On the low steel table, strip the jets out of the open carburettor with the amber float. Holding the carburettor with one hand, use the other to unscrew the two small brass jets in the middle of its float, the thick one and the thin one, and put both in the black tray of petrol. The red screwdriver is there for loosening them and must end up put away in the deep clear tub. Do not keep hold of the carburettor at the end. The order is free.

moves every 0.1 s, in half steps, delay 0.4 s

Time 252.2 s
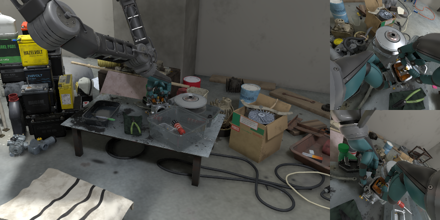C527 R495634534499600500593501538005t518533607i518561608m506543574r490541566e425548457 L492644548475566429412454489018t515477625i516432625m506456569r490459561e445525607

R497500505498532499500
R499500502
Rt500501500i500498500
Rt500505500i500495500
hold
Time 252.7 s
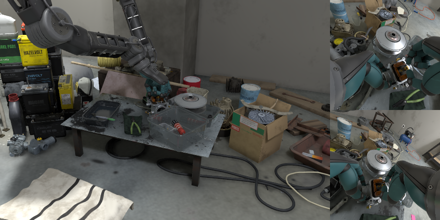C527 R495633534500600500595500469005t518533607i518561608m506543574r490541566e420551474 L492644548475566429412454489018t515477625i516432625m506456569r490459561e445525607

Ri501495500
Ri501495500
Ri501495500
Rt500499498i500498498
Rt501507495i501492495m500500498r500500498
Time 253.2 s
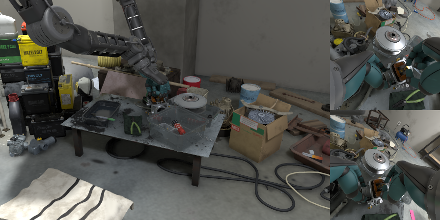C527 R495633534500600500595500468000t518537607i518557608m506543574r490541566e420551474 L492644548475566429412454489018t515477625i516432625m506456569r490459561e445525607

Rt502514491i503487491m500500497r500500497
Rt502515491i503487491m500500497 Lt501496499
Rt502516490i503486490m500500497r500500497
R497504501t502517490i503485490m500500497r500500497
R494510504i503485489m500500497
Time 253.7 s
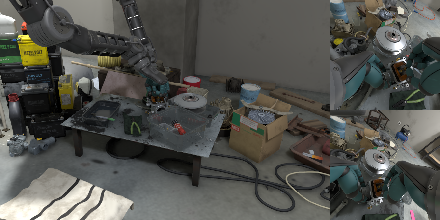C527 R495633534500600500595500468000t518537606i519552607m507544572r490541564e420551474 L492644548475566429412454489018t515477625i516432625m506456569r490459561e445525607

R493514505500478500500t502518489i503484488m500500497r500501497
R493514505499442502500i504483488m500500497
R493512501499440502500m500500497r500501497
R492512498499468502500m500500497
R492512503
Rm500501498r500501498
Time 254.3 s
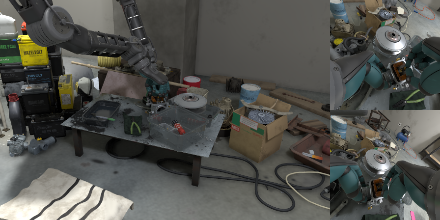C527 R495633535501600500598499479000t517537606i519553607m507544567r490541559e420551469 L492644548475566430412454489018t516477624i516432625m506456569r490459561e445525607

hold
R491512500499476502500e511496478
R493514501499442502500e527486451
R496514500499418502500e542474443
R495514502499410502500e556460450
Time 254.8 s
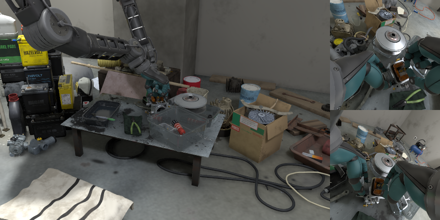C527 R495633535500600500600500500000t518537606i519552607m507544563r490542556e421551465 L492644548475566429412454489018t515477624i516432625m506456569r490459561e445525607

R492514503499420502500e562452466
R492514503501436503500
R489514504501446503500
R489514504499450502500
R490514502499456502500
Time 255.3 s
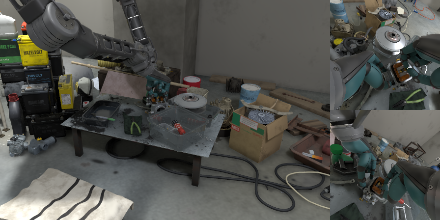C527 R496633535501600499583500556000t518537606i519552607m507545563r490543555e433542453 L492644548475566429412454489018t515477624i516432625m506456569r490459561e445525607

R490514502500464500500
R490512502500470500500e522476522 Lt500494499
R490512502499470502500e503500517 Li500502500
R489512504499470502500
R490510502500472500500
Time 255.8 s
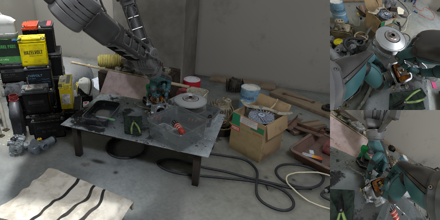C527 R496634535500600500550500587000t518537606i519552607m507545563r490543555e448529454 L492644548475566429412454489018t516478624i516433625m506456569r490459561e445525607

R493506501500482500500
R496504500t501513493i502488493e489512504
R498502499t500504498i501496498e493508501
R499500497t500499500i500501500
Rt500496500i499503500
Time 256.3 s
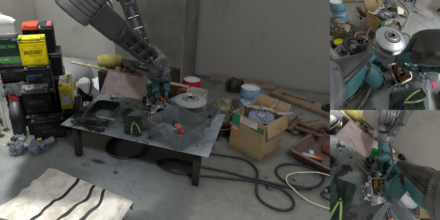C527 R496634535501600500527499596000t518537606i519552607m507545563r490543555e447530457 L492644548475566429412454489018t516477624i516432625m506456569r490459561e445525607

R501500498500502500500t500494500i499507500m500500501r500500501
R501500498498516499500t500496500i499508500m500499505r500498505
R500500500498528499500m500500506r500497506e508488488
R499500502500534500500m500500506r500498507
R495502502502536501500m499500506r500499506
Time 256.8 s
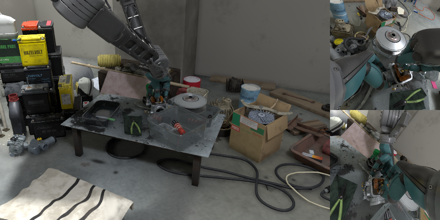C527 R496633535500600500526500597000t518535606i519554608m507545563r490543555e446531456 L492644548475566429412454489018t516476624i516432625m506456569r490459561e445525607

R496500503502538501500 Lt498496499i500504499
R496500503502542501500
R500500500500548500500m500500502
R500500500499550497500
R500500500499558497500
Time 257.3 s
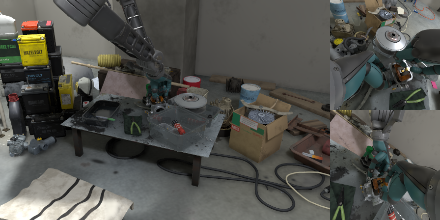C527 R496633535500600500550500586005t518533606i518561608m506544572r490540564e445531453 L492644548475566429412454489018t516476624i516432625m506456569r490459561e445525607

R497500501501574498500e435550528
R497500501500586500500e447542543
R497500501499588497500
R499500502499588497500
R496498503500590500500e476510584
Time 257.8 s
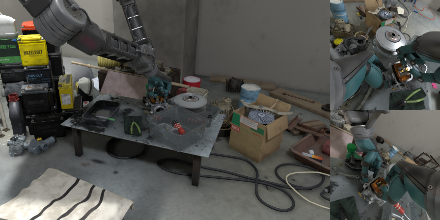C527 R496633534499600500585501553005t518533606i518562608m506544574r490540566e429545454 L492644548475566429412454489018t516476624i516432625m506456569r490459561e445525607

R496498504498570499500
R497498505498534499500
hold
R499502497
Rt499505500i500495500
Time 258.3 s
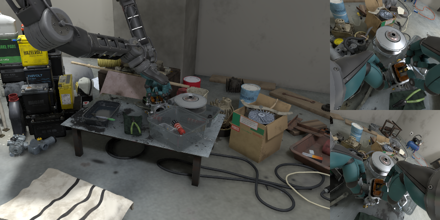C527 R495633534499600501597501476005t518533606i518562608m506544574r490540566e421550472 L492644548475566429412454489018t516477624i516432625m506456569r490459561e445525607

R499500502500500500500
Rt500504500i501495500
Rt501497500i501495500
Rt501497500i501495500
Rt500497500i500495500
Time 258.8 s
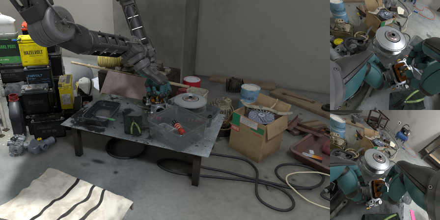C527 R495633534500600500595500468002t517535606i518559608m506544574r490540566e421550473 L492644548475566429412454489018t516477624i516432625m506456569r490459561e445525607

Rt500504498i500497498m500500499
Rt500504500i500498500m500500501
R496504503t500504500i500499500
R493510505t500503499i500497499m500500501
R493512505500480500500t501509494i502490493m500500497r500501498
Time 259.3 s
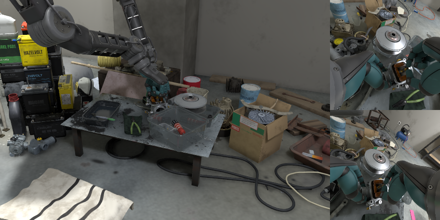C527 R495633534500600500595500468000t518533606i519552608m506544574r490540566e421550473 L492644548475566429412454489018t516477624i516432625m506456569r490459561e445525607

R494512504500446500500t503515490i504484488r500500497
R496512500499420502500t503517490m500500497e518494424
R496512498499410502500t502517491m500500497r500500497e531484424
R497510501499410502500m500500497r500500497e542472434
R496510504499410502500m500500497e555460447
